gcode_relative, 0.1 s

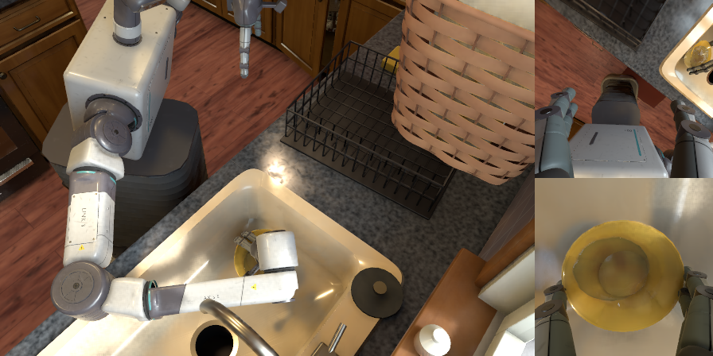R 488 -398 77, -16 32 -93, -80 51 31, 126, tips 0 -81 142, 12 81 142, -12 77 144. L 414 -38 430, 0 0 -100, 0 -100 0, 126, tips 0 75 145, 12 -74 147, -12 -74 147. Camera 551 -827 1050, -7 57 -82, 99 12 0

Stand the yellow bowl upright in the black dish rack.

T1 G91 G1 X-4.1 Y3.0 Z4.7 A3.5 B2.1 C0.0 S126.1
